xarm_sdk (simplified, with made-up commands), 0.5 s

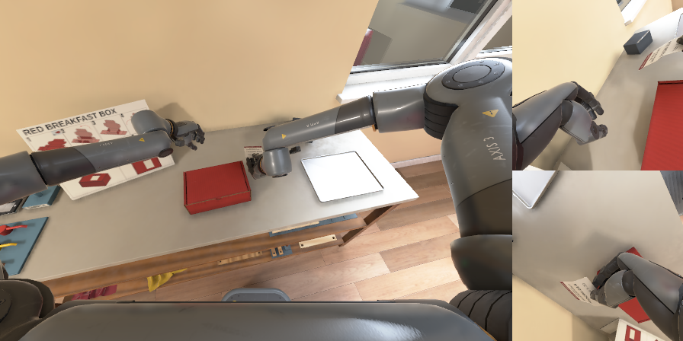R 594 2 151, 88 41 -23, -24 -2 -97, 0, tips 17 41 123, 24 54 124, 6 54 124, -13 48 120. L 657 237 166, 13 -6 -99, -90 42 -15, 20, tips 17 -29 123, 25 -65 125, 6 -65 124, -14 -66 121. Base. Head 0 52. Camera 125 0 670, 62 0 -79, 0 -100 0
right.set_servo_cartesian([593.7, 2.3, 151.4, -103.1, 4.5, -66.3])
right.set_gripper_position(0)
right.move_thumb(16.6, 40.6, 123.4)
right.move_index(24.1, 54.0, 124.3)
right.move_middle(5.6, 54.1, 124.3)
right.move_ring(-12.7, 48.1, 120.2)
left.set_servo_cartesian([656.9, 236.8, 165.7, -171.6, 0.3, -115.1])
left.set_gripper_position(174)
left.move_thumb(17.1, -29.0, 123.3)
left.move_index(25.1, -65.0, 124.7)
left.move_middle(5.6, -65.4, 124.2)
left.move_ring(-14.2, -65.6, 120.8)
base.move(0.0, 0.0, 0.0)
head.move(-0.1, 52.0)

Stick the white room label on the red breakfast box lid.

right.set_servo_cartesian([515.0, 97.8, 151.8, -103.1, 4.4, -59.7])
right.move_thumb(16.8, 45.5, 121.9)
right.move_index(24.1, 51.0, 123.2)
right.move_middle(5.6, 51.2, 123.1)
right.move_ring(-12.6, 48.2, 120.2)
left.set_servo_cartesian([656.8, 236.7, 165.5, -171.6, 0.3, -115.1])
left.set_gripper_position(171)
left.move_thumb(17.2, -28.9, 123.3)
left.move_index(25.1, -65.2, 125.0)
left.move_middle(5.6, -65.9, 124.3)
left.move_ring(-14.4, -65.6, 120.8)
